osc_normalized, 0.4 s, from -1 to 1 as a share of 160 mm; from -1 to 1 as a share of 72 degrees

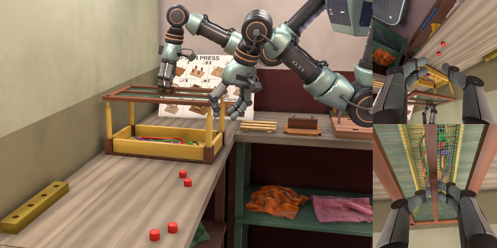R 622 -172 1020, 18 -2 -98, 19 98 1, 8, tips 0 -14 144, 12 11 146, -12 11 146. L 425 164 1017, 30 -26 -92, 84 53 12, 28, tips 0 23 145, 12 -22 147, -12 -22 146. Base. Camera 420 1272 1278, 9 -96 -26, -100 -9 0

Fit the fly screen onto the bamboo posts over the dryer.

[0.006, -0.005, -0.054, 0.018, -0.004, 0.006, 1.00, 0.000, 0.000, 0.000, 0.000, 0.000, 0.000, 0.000, 0.000, 0.000, 0.000, 0.000, 0.000, 0.000, 0.000, 0.000, 0.56, 0.000, 0.000, 0.000, 0.000, 0.000, 0.000, 0.000, 0.000, 0.000, 0.000, 0.000, 0.000]
